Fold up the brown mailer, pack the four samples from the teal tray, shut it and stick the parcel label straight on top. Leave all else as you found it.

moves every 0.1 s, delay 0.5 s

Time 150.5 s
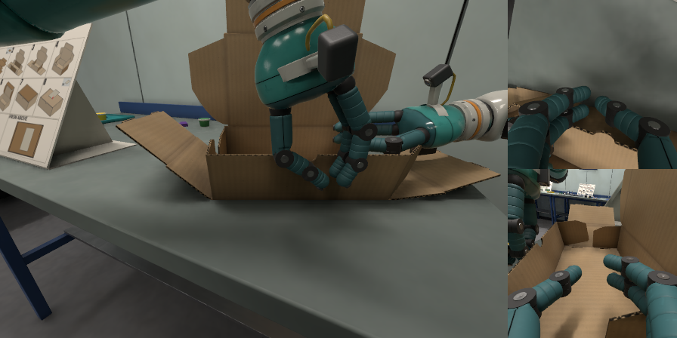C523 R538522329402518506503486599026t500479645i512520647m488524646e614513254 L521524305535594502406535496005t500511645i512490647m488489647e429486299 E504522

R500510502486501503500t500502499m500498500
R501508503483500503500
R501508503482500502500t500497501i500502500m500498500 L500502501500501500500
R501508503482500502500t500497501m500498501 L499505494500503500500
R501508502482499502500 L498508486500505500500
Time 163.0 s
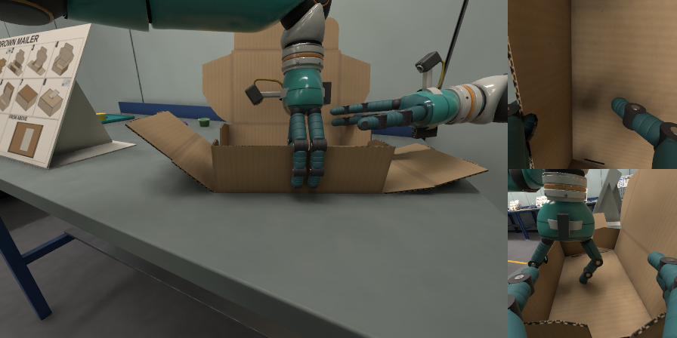C523 R542517338402516506507506600126t500428646i512572647m488583643e611509261 L518532328500598481501519598053t500530643i512460647m488460647e454478301 E504522

R501504501500500500500t500502500m500494502
R501509500501498501500t500507502i500494502m500491503
R501514499502497501500t500514504i500488504m500487504
R501517499502497501500t500523505i500481505m500480505
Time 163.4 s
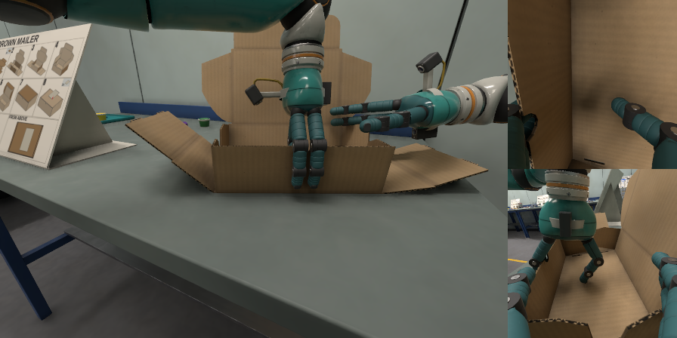C523 R542517338402517506507506600126t500426646i512573647m488580645e611509261 L518532328501598481501519598053t500530643i512460647m488460647e454478301 E504522

R501518499501498501500t500520503i500484503
R501517500499499501500t500519501i500485501m500484502
R500516501498499500500t500507500i500493500m500494500
R499515502497500500500t500510498i500491499m500493499
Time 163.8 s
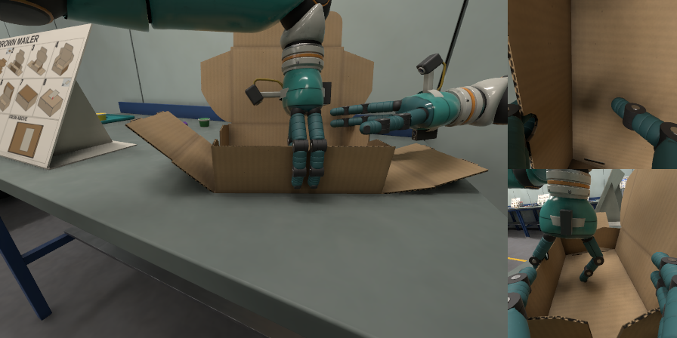C523 R542518338401516504505503600124t500431647i512570648m488572647e609510262 L518532328501598481501519598053t500530643i512460647m488460647e454478301 E504522

R499514501497500501500t500510496i500491498m500494497
R500514501t500514495i500488497m500490497
R499515501496499501500t500514494i500486496m500487496e499501500
R499515500t500526490i500473492m500472492e499502499
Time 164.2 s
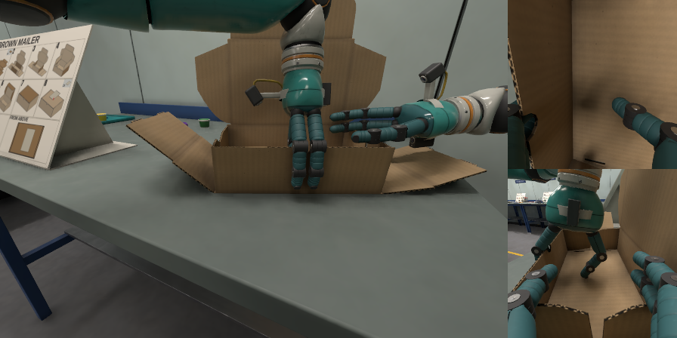C523 R542520337401515503502496600077t500455651i512550651m488548652e609511262 L518532328501598482501518598053t500530643i512460647m488460647e454478301 E504522

R499515500496500500500t500526490i500473492m500471492
R499516500497500501500t500518494m500476494
R500516500t500512497i500487497m500481496
R500516499496500501500t500506499 Lt500510502
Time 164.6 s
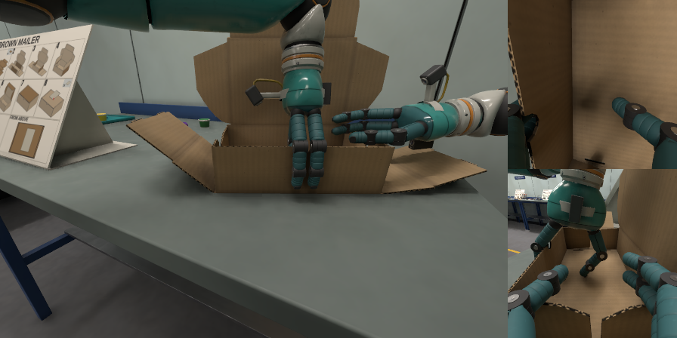C523 R542521336401515503502492600050t500470646i512536648m488538649e609511261 L518532328501598482501518598052t500530643i512461647m488460647e454478301 E504522

R500517499t500501502i500497501m500490499
Rt500494504i500503503m500498501
Rt500491505i500506504m500501502
Rt500490505i500507503m500502502
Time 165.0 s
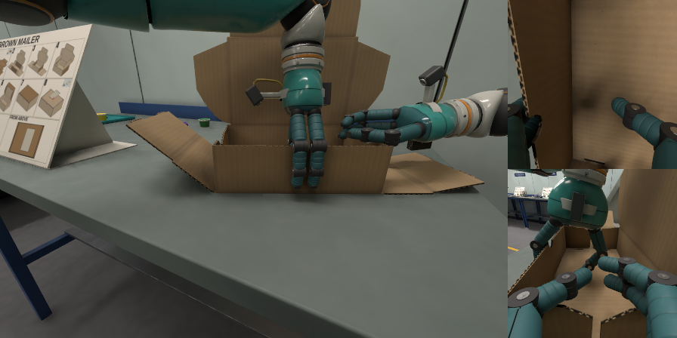C523 R542521336401515503502490599003t500494637i512511641m488517643e609511261 L518532328501598481502519598051t500530643i512461647m488461647e454478301 E504522

Rt500491503i500507502m500502501
Rt500492503m500502501
Rt500492502i500504501m500502501
Rt500493502i500503501m500502501
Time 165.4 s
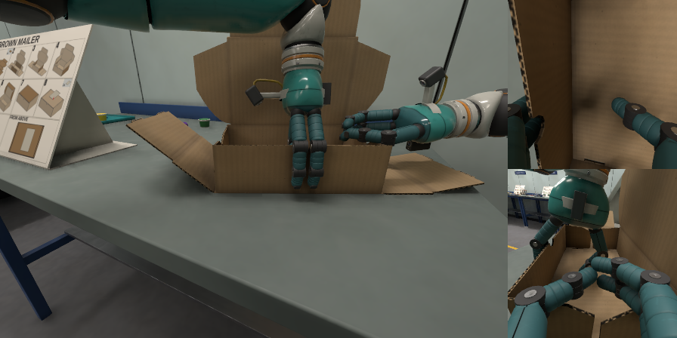C523 R541521336401516503502489599000t500494640i512508643m488513644e609511261 L518532328501598481502519598051t500530643i512462647m488461647e454478301 E504522

Rt500493502i500503501
Rm500502501 L499507501500500501500t500510503i500501500m500502500
Rm500502500 L499501500507500501500t500514503i500497500m500497500e489495502
Rt500495501i500501500 L499490500512500500500t500513502i500496500
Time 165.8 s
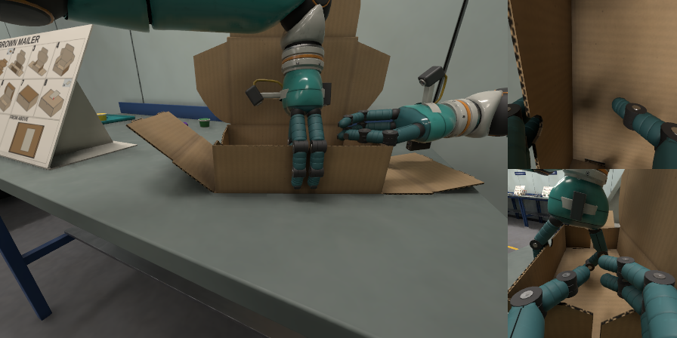C523 R541521336401516503502490600012t500488643i512516645m488517646e609511261 L518532328501598481502519598052t500530643i512461647m488461647e454478301 E504522

L500475499512500499500t500518501i500487500m500487500
R501517499 L501463498508500499500t500505500i500495500m500495500
L501456499503500500500t500510500i500490500m500490500
L496457502499494499500t500511500i500489500m500489500
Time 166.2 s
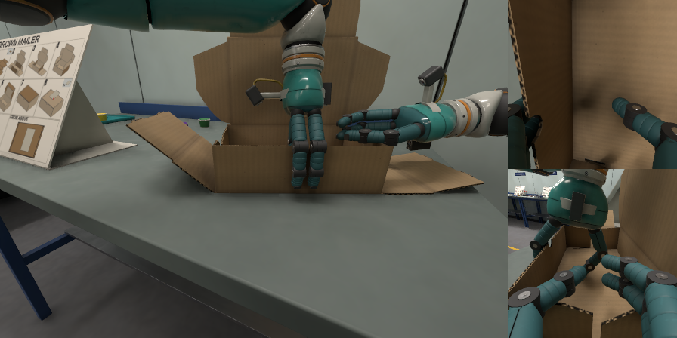C523 R541521336401516503502491600018t500484644i512519646m488518646e609511261 L518532327500599484502516599053t500531644i512461647m488462647e452477301 E504522

L485464505497483496500e481481501
L474474507496473493500t500502499i500497499m500497499
L469483508495468492500i500501499
L467488509494465492500t500495500i500503500m500504500
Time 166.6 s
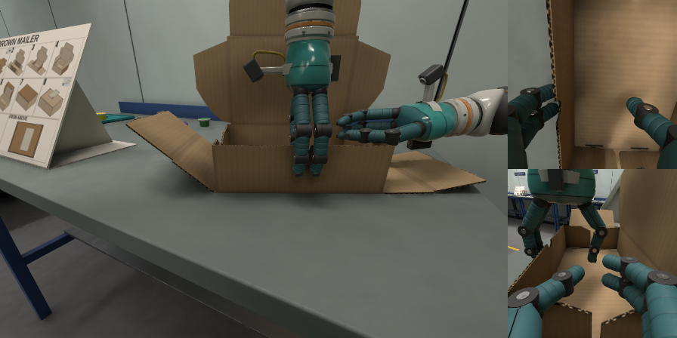C523 R541521336401516503502491600019t500483645i512519646m488518646e610511261 L518520327501600500502500600078t500548646i512453647m488453647e448469302 E504522

L468490509494465492500t500495500i500501500m500501500
L467490509493465491500t500489501i500505501m500505501
L467490509491465491500t500498500i500505500m500505500
L467490509489465492500t500501500e462499487
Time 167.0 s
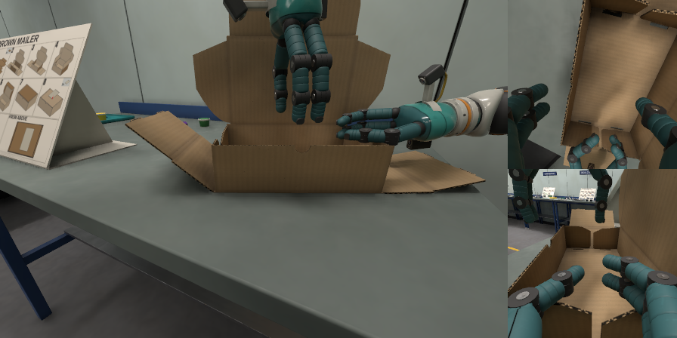C523 R541521336401516503502491600020t500482645i512519646m488518646e610511261 L510505328509600498473504596096t500557645i512444647m488444647e435464302 E504522

L468490509489466492500t500501500i500504500m500504500
L467490509488466491500i500504500m500504500
L467491508487466491500t500497500i500504500m500505500
L474492507490473493500t500497500i500504500m500504500
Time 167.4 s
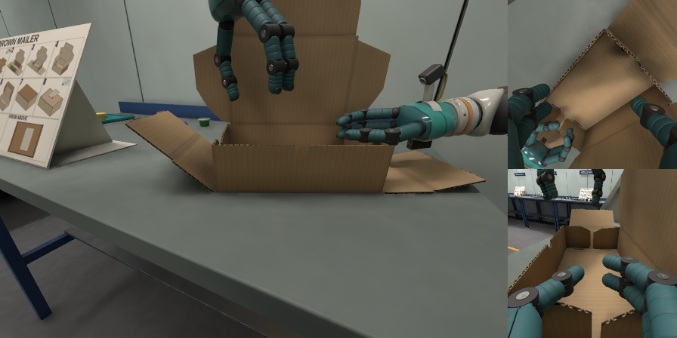C523 R541521336401516503502491600020t500482645i512519646m488518646e610511261 L496499331524597498430519569084t500548646i512447647m488448647e417465299 E504522

L487496505495487496500t500497500i500504500m500503500
Lt500497500
Lt500497500
Lt500497500i500503500m500503500
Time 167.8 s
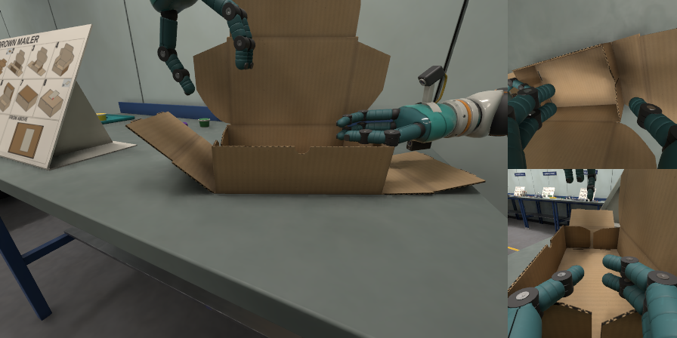C523 R541521336401516503502491600020t500482645i512519646m488518646e609511261 L480494334540592498409539514079t500549646i512453647m488454647e402466292 E504522

Lt500490499i500509499m500509499
L501502502t500499500i500500499m500500499
L501503502t500502500i500497500m500498500
hold
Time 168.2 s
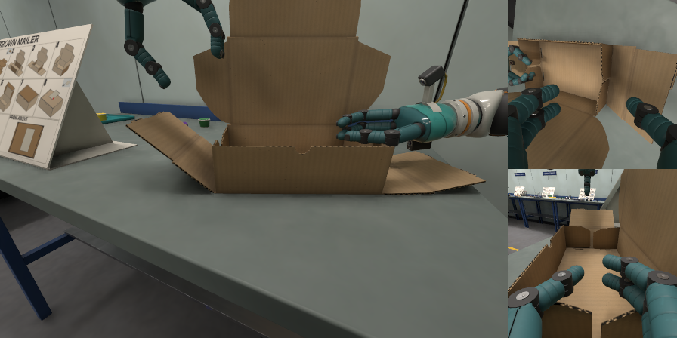C523 R541521336401516503502491600020t500482645i512519646m488518646e609511261 L477493335543590499410543501072t500546646i512456647m488456647e398466290 E504522

hold
Lm500499500
hold
L498501502t500503500i500497500m500497500
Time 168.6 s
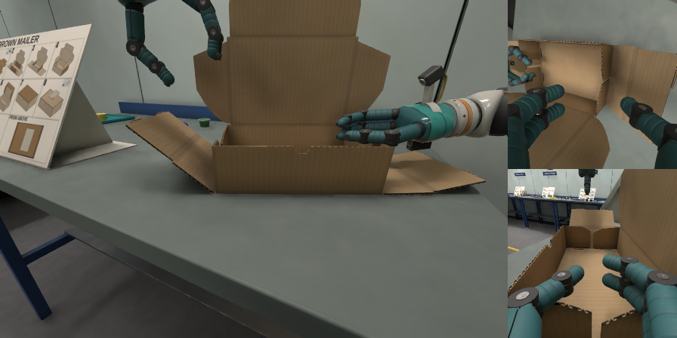C523 R541521336401516503502491600020t500482645i512519646m488518646e609511261 L477493335543590499410543502064t500541645i512460646m488460646e399466290 E504522

L482504502500499493500m500497500
L463508502500499486500t500503500i500497500m500497500
L455512502499500481500t500505500i500495500m500494500e458516466
L460514503500500480500t500503500i500497500m500497500
L478519502500499480500t500510500i500490500m500490500
L497523502499500481500t500503500i500497500m500497500
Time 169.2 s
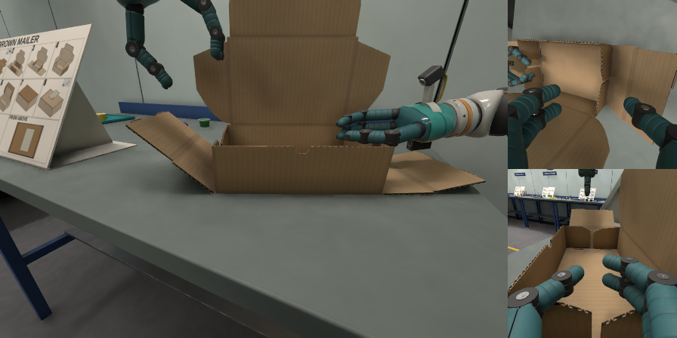C523 R541521336401516503502491600020t500482645i512519646m488518646e609511261 L474493335546589500411546502073t500546646i512455647m488456647e395467288 E504522

L514525502499500484500t500509500i500491500m500491500
L524523502500500487500t500503500i500498500m500498500
L528519501500500489500t500509500i500491500m500491500
L527517501500500491500t500509500i500490500m500490500
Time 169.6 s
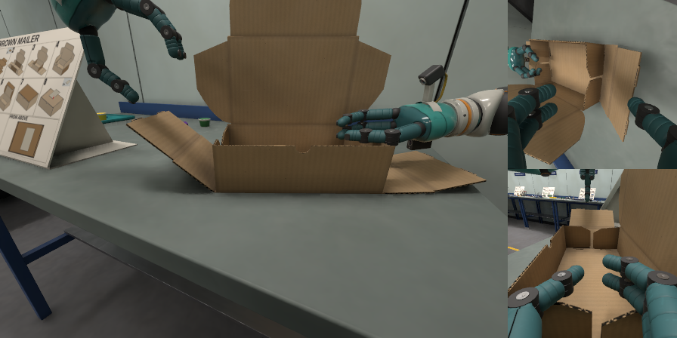C523 R541521336401516503502491600020t500482645i512519646m488518646e610511261 L460497335567574500426567501081t500550646i512451647m488452647e380475275 E504522

L525514501500500493500t500508500
L523511501499500494500t500501500i500500499m500499500e508513503
L520501502499499490500t500504500i500496500m500496500
L518493502500499483500i500496500
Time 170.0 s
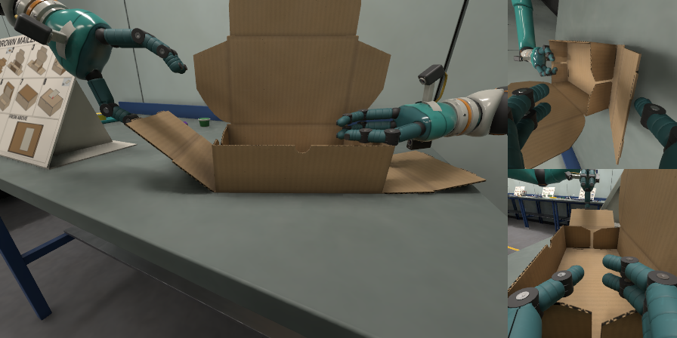C523 R541521336401516503502491600020t500482645i512519646m488518646e610511261 L468507335583555499445583501098t500559646i512443647m488443647e381487273 E504522

L513490502500500479500
L509491502500500477500t500501500
L506494502500499476500
L503498502499499476500t500499500e516536488
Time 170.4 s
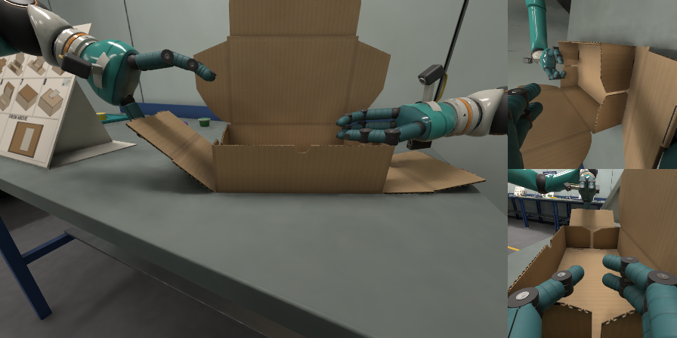C523 R541521336401516503502491600020t500482645i512519646m488518646e609511261 L477511335588547498453588501112t500565646i512437647m488436647e384494274 E504522

L496502502499500476500
L491504502500500477500t500498500e525540485
L493505502500499484500e521531489
Lt500497501
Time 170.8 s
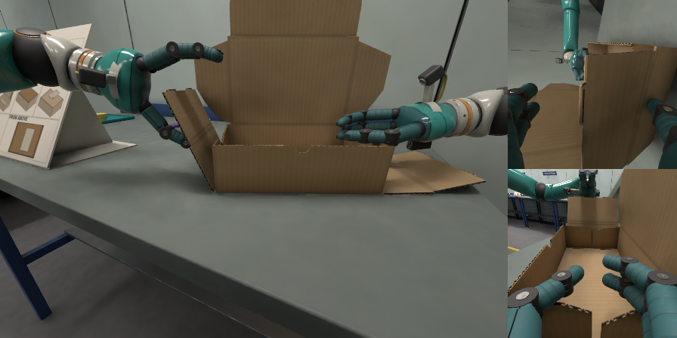C523 R541521336401516503502491600020t500482645i512519646m488518646e610511261 L482506335598518498482598500122t500571645i512432647m488432647e389509271 E504522

hold
hold
L505505501500501501500t500495501i500502500m500502500
L506509501500501503500t500490501i500508500m500508500
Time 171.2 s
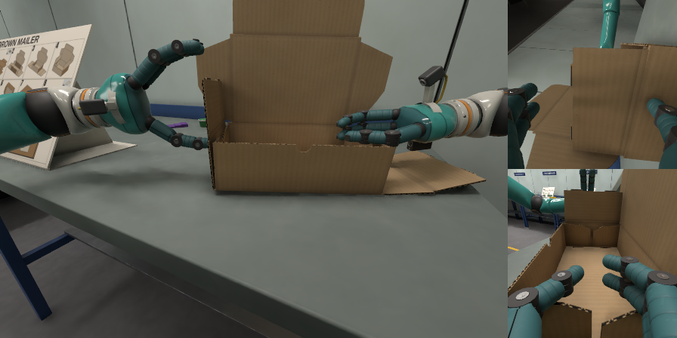C523 R541521336401516503502491600020t500482645i512519646m488519646e610511261 L480505335599485499515599499122t500570645i512432647m488432647e397523265 E504522

L507510500500501503500t500488500i500511500m500511500
L507510500500501503500t500491500i500510500m500510500
L506510500t500494500i500510500m500510500
L506510500500501501500t500496500i500511500m500511500
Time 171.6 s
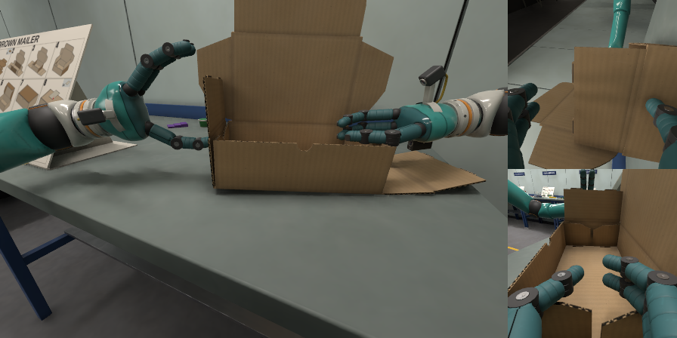C523 R541521336401516503502491600020t500482645i512519646m488519646e610511261 L479506335599483499517599499119t500569645i512432647m488432647e398523265 E504522

L506511500t500496500i500511500m500511500
L506511500499501501500t500495500i500511500m500511500
L506508501t500494500i500510500m500510500
L506504501500501501500t500494500i500504500m500504500
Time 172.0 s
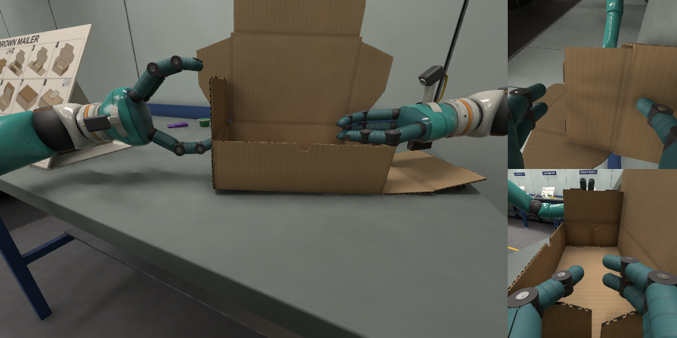C523 R541521336401516503502491600020t500482645i512519646m488519646e610511260 L481509335599487499513599500096t500557646i512444647m488444647e398523265 E504522

L508501500500501507500t500494500i500504499m500504499
L509500500500501514500t500503500
L510500501500501517500t500493500i500510499m500510499
L510500501500501518500t500483498i500515498m500515498
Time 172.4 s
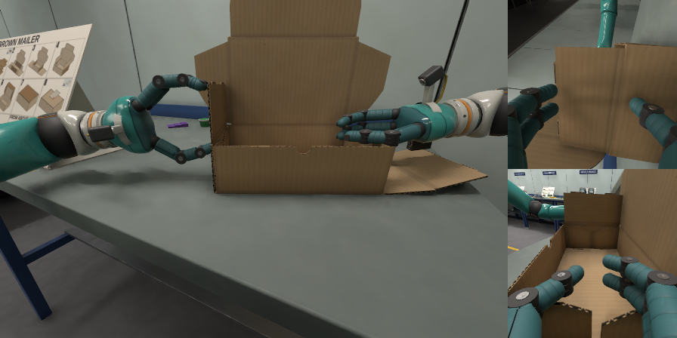C523 R541521336401516503502491600020t500482645i512519646m488519646e610511261 L481513335599489498511599500073t500548645i512457647m488457647e399524265 E504522

L509500501500500518500e487472513
L509500501500500518500t500492499i500502500m500502500e488469514
R500517499 L508500501500501518500t500501500i500495501m500495501
L508500501500501518500t500505501i500493501m500493501
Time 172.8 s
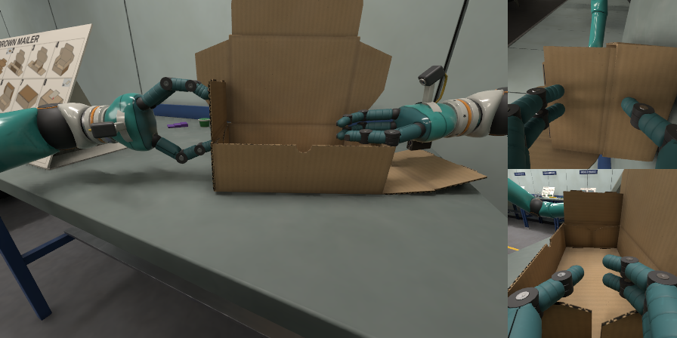C523 R541521336401516503502491600020t500482645i512519646m488519646e609511261 L483514335600502498498600500063t500543645i512462646m488462646e395518268 E504522

L509500501500500519500t500506501i500493501m500493501
L509501501500500519500t500509501i500491501m500490501
L509501501499500519500t500509501i500491501m500490501
L508502501499500519500t500507501i500492501m500492501
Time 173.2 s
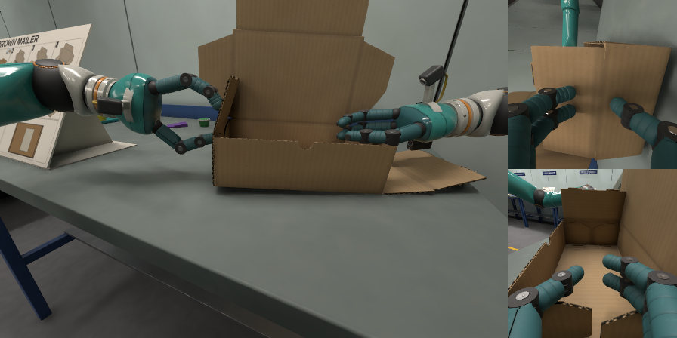C523 R541521336401516503502491600020t500482645i512519646m488519646e610511261 L485514335596528498472596501037t500528644i512474645m488474645e390506274 E504522

L508503501500501519500t500504501m500495501
L507504501500501519500
L507505501500500519500
L507506501500500519500t500498500i500502500
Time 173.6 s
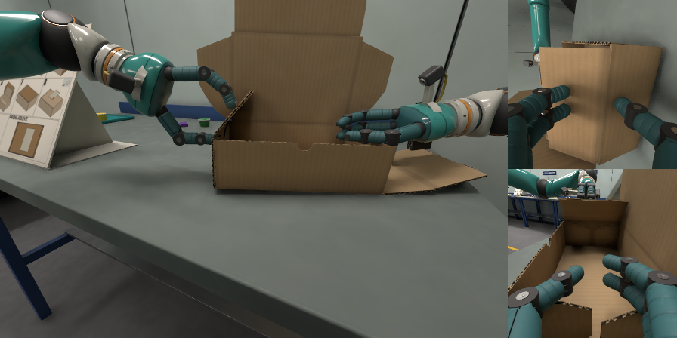C523 R541521336401516503502491600020t500482645i512519646m488519646e610511261 L488514335585552498448585502054t500537645i512465646m488465646e391494280 E504522

L507506501500500520500t500497500i500503500m500500501
L506505502500500518500m500501501
L505503502500500512500t500497500i500503500m500502500
Lm500503500
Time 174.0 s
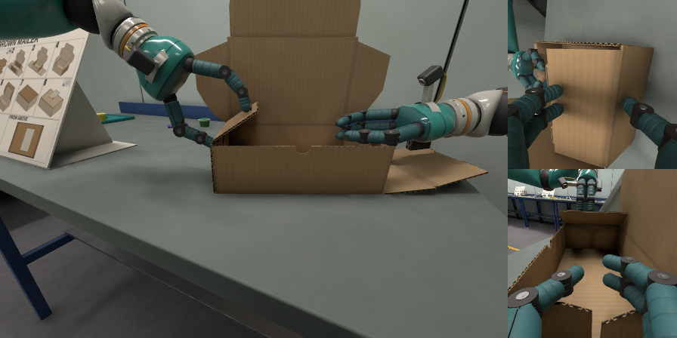C523 R541521336401516503502491600020t500482645i512519646m488519646e609511261 L490515334566575498425566502066t500542646i512459647m488459647e397485287 E504522

L501502502m500503499
Lt500496499i500502500
L501503502500500502500
L501506501500499508500t500496499m500502500
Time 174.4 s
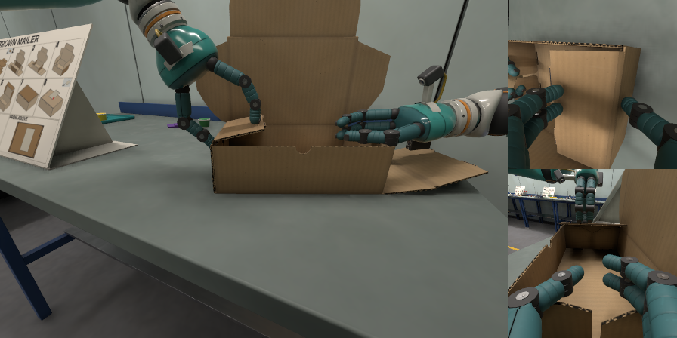C523 R541521336401516503502491600020t500482645i512519646m488519646e609511261 L492517334549587499413549502064t500541646i512461647m488459647e404479293 E504522

L500510501500499514500m500502500
L500513501500499517500t500497500e520487510
L500514501500499517500e521488510
L499512501502500516500t500501501i500503500m500502500
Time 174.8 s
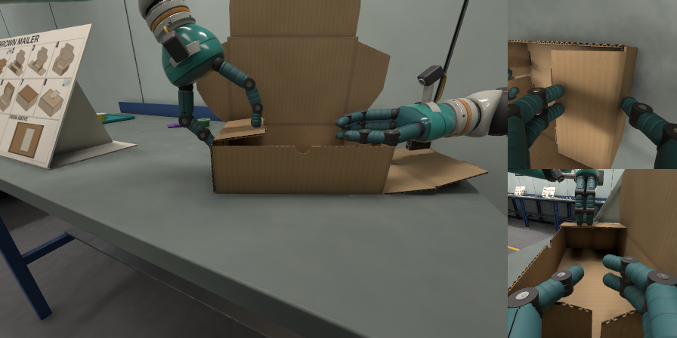C523 R541521336401516503502491600020t500482645i512519646m488519646e609511261 L492517334546589499411546502062t500540646i512461647m488461647e405478293 E504522

L499512501505500515500t500496501i500501500m500501500
L500509501508499514500t500493500
L499509501510499513500t500494499i500504500m500504500
L498509500510499509500
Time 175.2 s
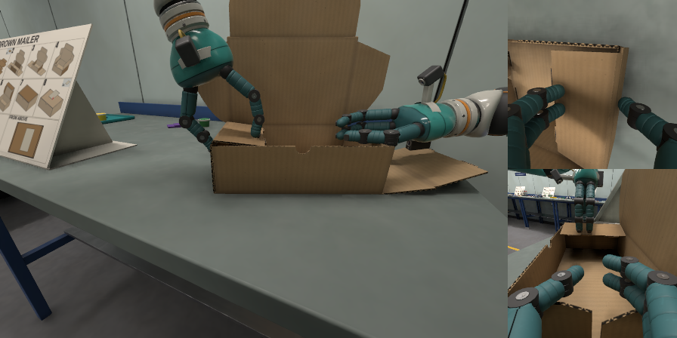C523 R541521336401516503501491600020t500482645i512519646m488519646e609511261 L491521334528596500404528501058t500537645i512462647m488462647e413474297 E504522

L497509500510499504500t500496499i500507499m500507499
L496509501510500502500i500506499m500506499
L496508501510500501500t500496500i500506500
L496507501511500500500t500497500i500505500m500504500
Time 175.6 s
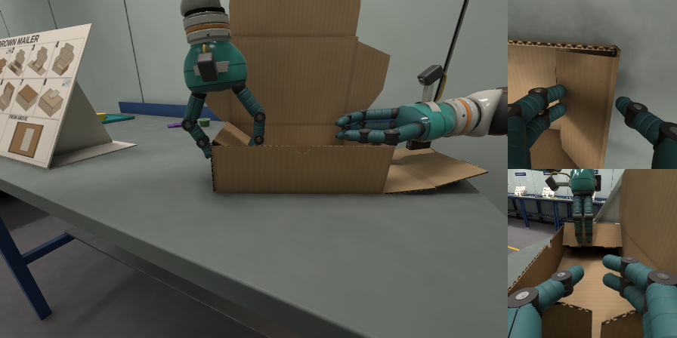C523 R541521336401516503501491600020t500482645i512519646m488519646e609511261 L490525334507599509400507501052t500532646i512463647m488463647e419471299 E504522

L495505501512500500500t500497500i500505500
L497503501508500500500t500497500i500505500m500504500
L500503501t500497500i500505500
L500505502t500496499i500506499m500504499
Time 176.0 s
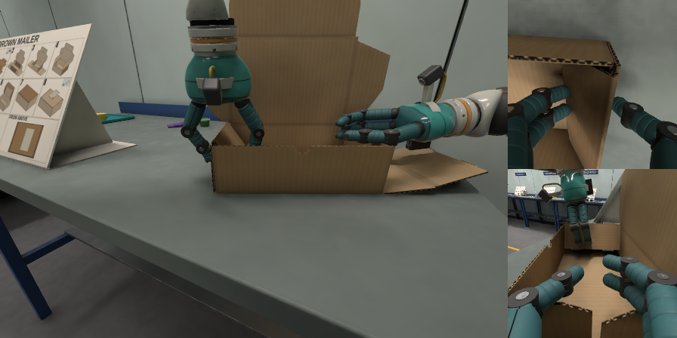C523 R541521336401516503501491600020t500482645i512519646m488519646e609511261 L488528334501597525400500501042t500528645i512469646m488470646e416472299 E504522

L500507502501500500500t500495499i500507499m500505499
L500508501502500500500t500495499i500507499m500505500
L500508501502500501500t500495499i500507499m500505500
L500509501502500501500t500495499i500508499m500506499
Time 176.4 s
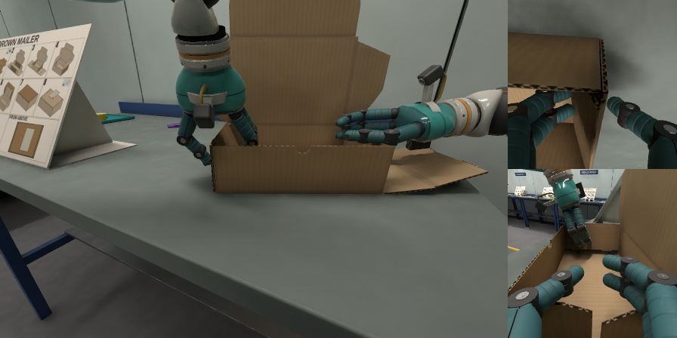C523 R541521336401516503501491600020t500482645i512519646m488519646e609511261 L487529334501593538400501501034t500524645i512471646m488474646e413472298 E504522

L499509501502500501500t500495499i500509499m500507499
Lt500495499i500509499m500507499
Lt500494498i500509498m500507498
Lt500493498i500510498m500508498
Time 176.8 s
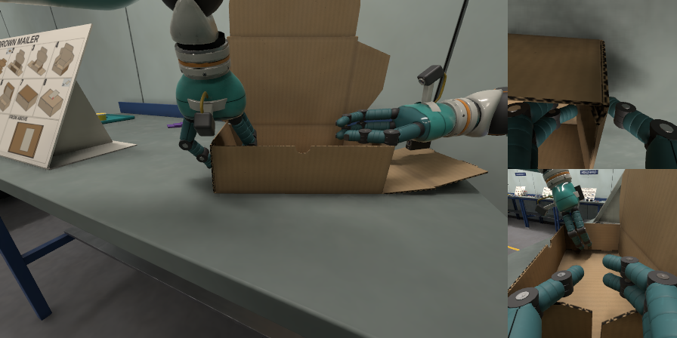C523 R541521336401516503501491600020t500482645i512519646m488519646e609511261 L487531334502592540400501501025t500519644i512475646m488477645e413474297 E504522

Lt500492497i500510498m500508498
L499505501t500491497i500511498m500509498
Li500511497m500509497
Lt500490496i500512497m500510497
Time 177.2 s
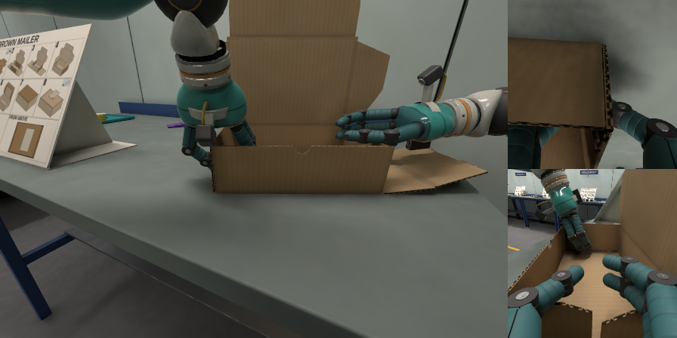C523 R541521336401516503501491600020t500482645i512519646m488519646e609511261 L487532334501590543400501501018t500515643i512479645m488481645e413475297 E504522

Lt500489496m500511497
Lt500488495i500513496
Lt500487495i500513496m500512497
hold
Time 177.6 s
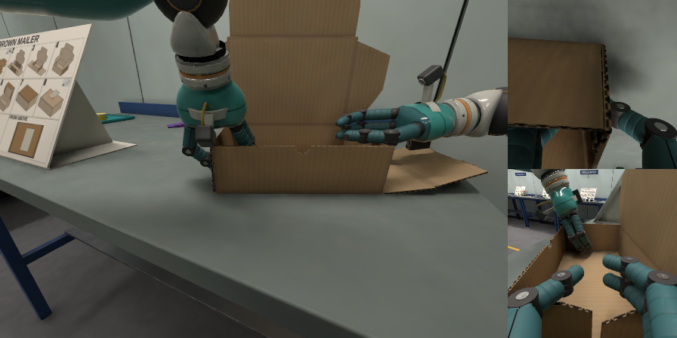C523 R541521336401516503501491600020t500482645i512519646m488519646e609511261 L487532334501590543400501501014t500513643i512481646m488482645e413475297 E504522

Lt500486494i500514495m500513495
Lt500485493i500515495m500514495
R502510500
R503496500498500501500 Lt500483492i500516494m500515494
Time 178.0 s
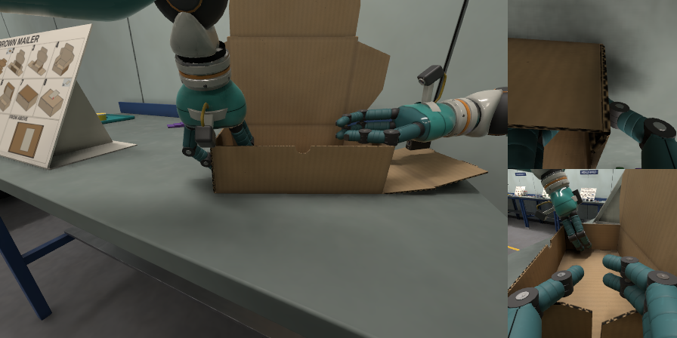C523 R541521336401516503501491600020t500482645i512519646m488519646e609511261 L487532334501590543400501501012t500513643i512482646m488484645e413475297 E504522

R495485502504498500500
R476479507515496497500i500501500 Lt500482491i500516494m500515494
R459483509525495492500t500499500
R450491510530494489500t500499500 Lt500481490i500517493m500517493
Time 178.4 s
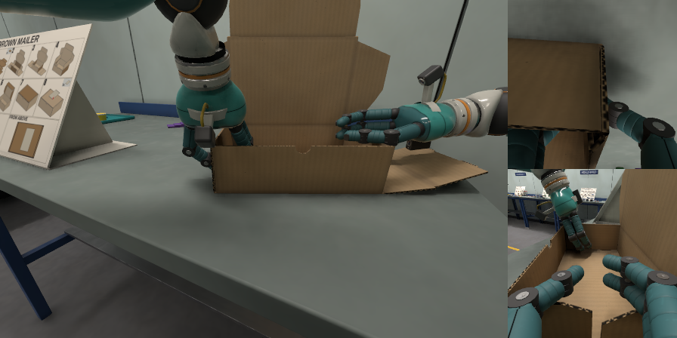C523 R541521336401516503501491600021t500482645i512519646m488519646e610511261 L487532334501590543400501501011t500512643i512483645m488485645e413475297 E504522

R449496510531493489500t500501500i500499500e479491521
R448496510531492488500t500509497i500493498m500494498e477489523
R448496510531491488500t500504500i500496500m500496500e474488524
R448498510530489488500t500503501i500497501m500497501
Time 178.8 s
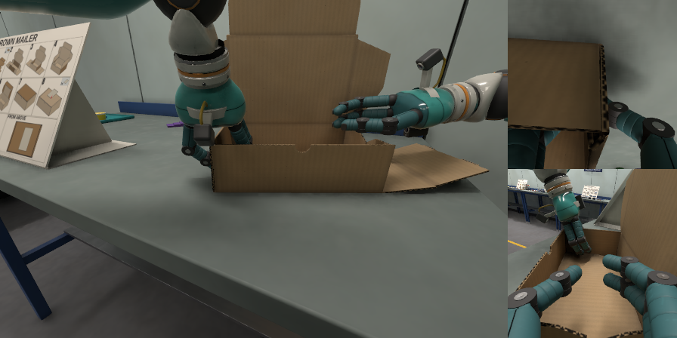C523 R532514338403523502495471596024t500479645i512520646m488520646e607508265 L486532334501591542400500501009t500511642i512484645m488485645e413474297 E504522

R449497510530488487500t500501501i500498501m500498501
R449497510529488487500t500502501i500496501m500497501
R449498509528488487500t500505499i500496499m500496499
R451501509526488488500t500502500i500498500m500498500
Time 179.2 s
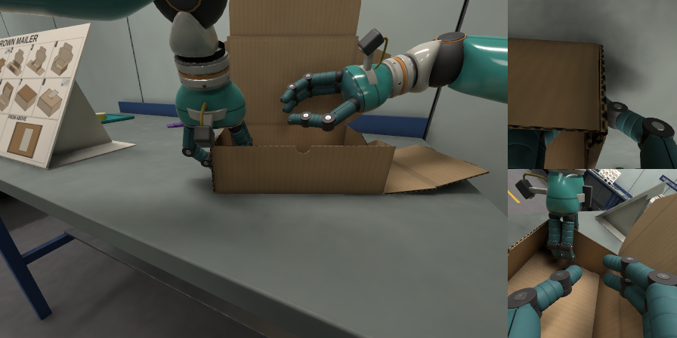C523 R512512342407537503478438575016t500484644i512517645m488517645e596504275 L486532334501591542400500501009t500511642i512485645m488486645e413475297 E504522

R461507507520490490500t500505498i500495498m500496498
R480516504510495495500t500512494i500489496m500490496
R494520501t500501500i500499500m500499500
R502519500500501500500t500505499i500497499m500496499
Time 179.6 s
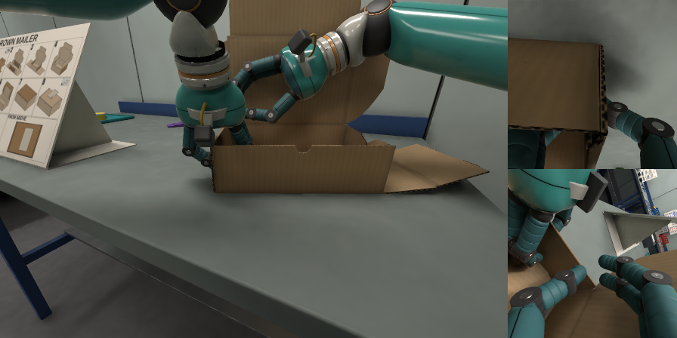C523 R490511346415552506453419535011t500486645i512514647m488514647e581497285 L486532334501591542400500501009t500511642i512485645m488486645e413474297 E504522

R504515500t500495503i500503502m500503502e505505497
R504518500t500492504i500503502m500502502
R504518500t500488505m500502502
Rt500486505
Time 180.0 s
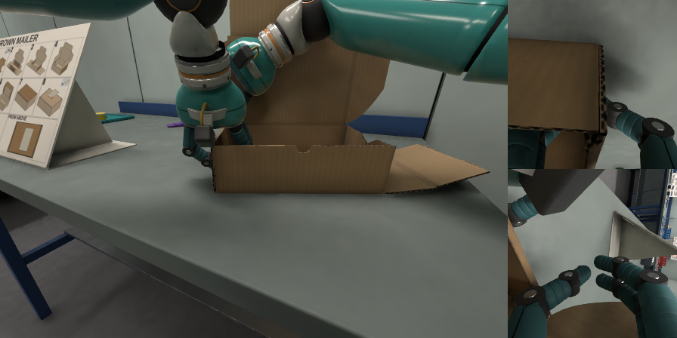C523 R477516349420559509441419509000t500495642i512506644m488507644e571495288 L486532334501591542400500501008t500511642i512485645m488486645e413474297 E504522

Rt500483505
Rt500481505
Rt500480505
Rt500479505
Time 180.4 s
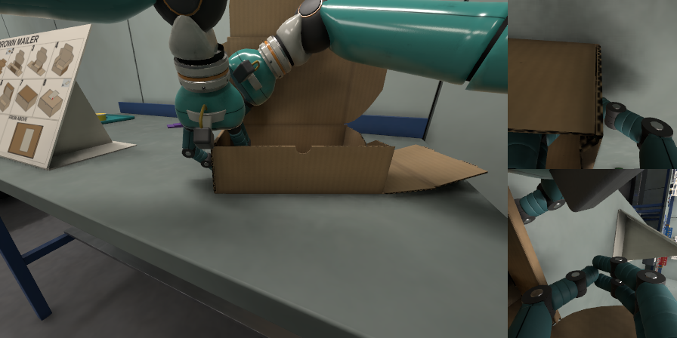C523 R478517349421560511441420508000t500498642i512509646m488510646e573495288 L486533334501591542400500501004t500509642i512488644m488488645e413475297 E504522

Rt500479505
Rt500479505
Rt500479505
Rt500479504 Lt500483492i500513496m500515493
